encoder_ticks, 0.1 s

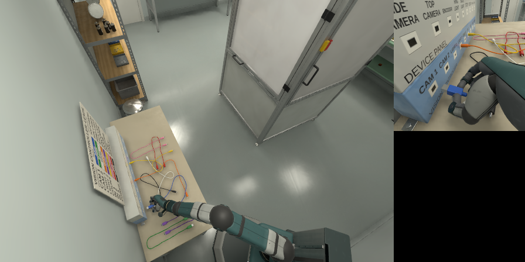R joints 3 56 93 -23 62, 770 2 44, 52 51 -69, 67 -74 -4, 5, tips 17 32 107, 18 59 108, 7 45 62. Torso joints 621. Base. Camera 432 115 1283, 17 -51 -84, -95 -32 1
2080,2683,3101,1784,2758,5,17,32,107,18,59,108,7,45,62,621,0,0,2048

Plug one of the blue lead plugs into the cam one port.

2079,2686,3091,1797,2745,0,19,48,99,22,43,97,7,45,62,621,0,0,2048
